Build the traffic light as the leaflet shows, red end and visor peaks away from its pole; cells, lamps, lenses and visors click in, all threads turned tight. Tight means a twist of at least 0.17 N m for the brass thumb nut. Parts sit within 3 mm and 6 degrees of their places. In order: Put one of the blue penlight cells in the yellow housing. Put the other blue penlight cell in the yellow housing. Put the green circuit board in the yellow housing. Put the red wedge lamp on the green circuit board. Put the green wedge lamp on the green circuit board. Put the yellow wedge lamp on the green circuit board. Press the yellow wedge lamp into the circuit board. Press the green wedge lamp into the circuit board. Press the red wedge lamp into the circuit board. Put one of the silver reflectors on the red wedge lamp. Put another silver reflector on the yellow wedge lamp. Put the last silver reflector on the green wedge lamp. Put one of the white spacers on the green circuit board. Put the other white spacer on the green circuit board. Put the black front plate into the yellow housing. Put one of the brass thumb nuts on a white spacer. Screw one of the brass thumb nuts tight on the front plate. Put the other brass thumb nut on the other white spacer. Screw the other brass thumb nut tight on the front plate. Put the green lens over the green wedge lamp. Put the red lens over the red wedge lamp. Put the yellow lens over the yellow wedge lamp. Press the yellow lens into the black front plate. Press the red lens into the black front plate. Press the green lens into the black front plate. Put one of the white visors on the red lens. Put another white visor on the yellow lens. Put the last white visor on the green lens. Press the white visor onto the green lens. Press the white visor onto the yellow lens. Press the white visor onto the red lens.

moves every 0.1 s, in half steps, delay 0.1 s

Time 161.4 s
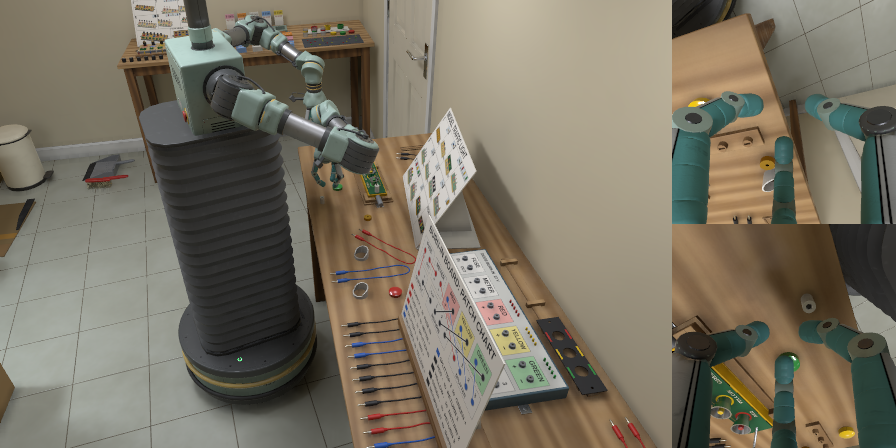C536 R487735634501600500434501575030t500477646i520511647m481511646e509674568 L475736745500600500462500593041t500529647i525486646m475486646e418649776

hold
hold
hold
hold
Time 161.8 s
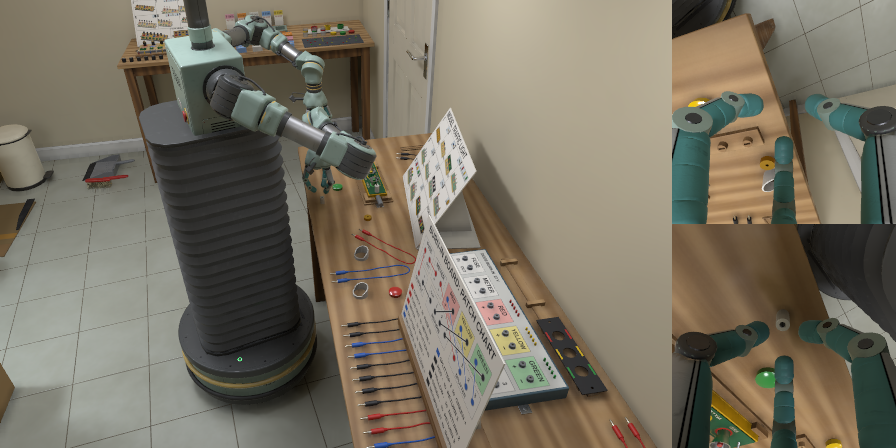C536 R481740634500600500433500574030t500477646i520511647m481511646e508678569 L475736745500600500462500593041t500529647i525486646m475486646e418649776

hold
R500512497
R501524496
R499538494500500497500
R499544494
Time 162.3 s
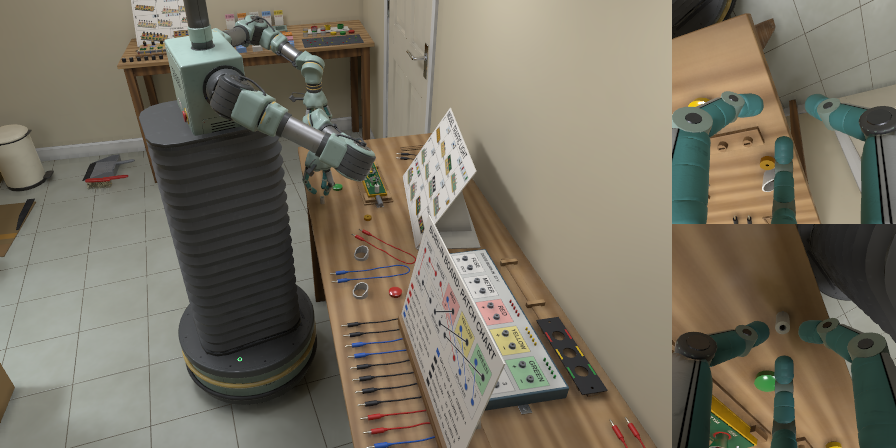C536 R481742634499600500433500574030t500477646i520511647m481511646e507679569 L475736745500600500462500593041t500529646i525486646m475486646e418649776

R499544494
R498540496
R500528497
hold
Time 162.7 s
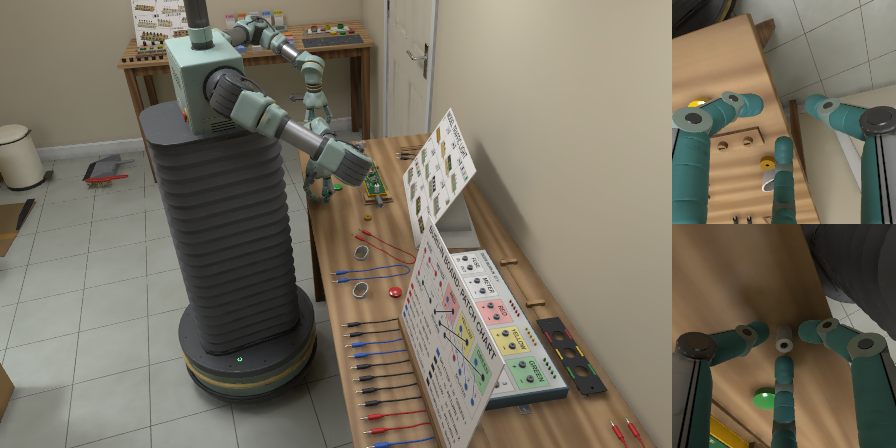C536 R481749633500600499433501574030t500477646i520511647m481511646e505683568 L475736745500600500462500593041t500529646i525486646m475486646e418649776

hold
hold
hold
Rt500504500i496498500m503498500
Rt500505500i495498500
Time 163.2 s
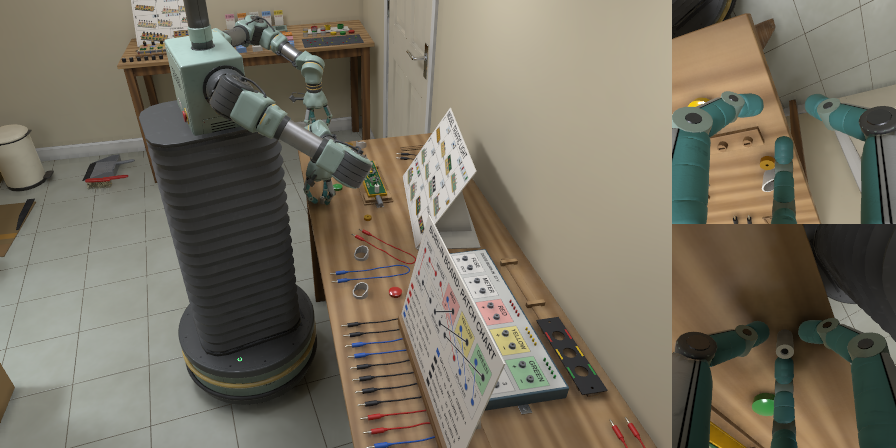C536 R481750633501600500433501574030t500477646i520511647m481511646e504684568 L475736745500600500462500593041t500529646i525486646m475486646e418649776

Rt500505500i495498500m503498500
Rt500505500i495497500m504498500
Rt500505500i495497500m504498500
Rt500505500i495497500m504498500
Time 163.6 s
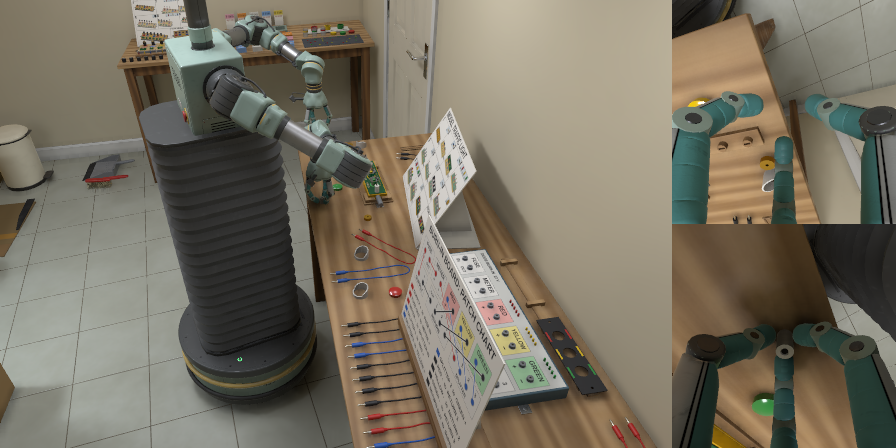C536 R481750633501600500433501574018t500484647i514508647m485509646e504684568 L475736745500600500462500593041t500529647i525486646m475486646e418649776

Rt500505500i495497500m504498500
Rt500503500i499499499m502499500
Rt500503498i495497497m504498498
Rt500505497i492495495m507496496
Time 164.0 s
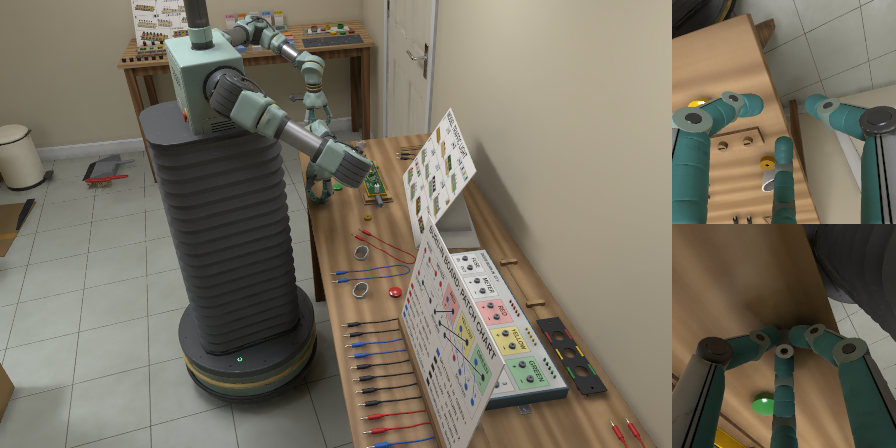C536 R481750633501600500433501574012t500487647i512507647m487508647e504684568 L475736745500600500462500593041t500529646i525486646m475486646e418649776

hold
Ri493496496
R497494498
R497478498e510484503
